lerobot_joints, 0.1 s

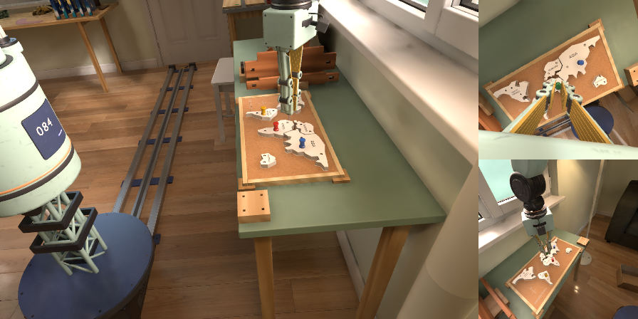R joints -4 50 107 -2 24 42, 776 42 107, -1 -2 -100, -59 -80 2, 14. Torso joints 168. Camera 660 -680 504, -4 78 -62, 99 -3 -10
{"j1.pos": -3.6, "j2.pos": 50.0, "j3.pos": 106.9, "j4.pos": -2.3, "j5.pos": 23.9, "j6.pos": 42.2, "grip.pos": 8, "t1.pos": 168.3}

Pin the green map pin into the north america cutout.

{"j1.pos": -7.5, "j2.pos": 51.1, "j3.pos": 103.6, "j4.pos": 0.1, "j5.pos": 25.5, "j6.pos": 43.7, "grip.pos": 0, "t1.pos": 168.3}
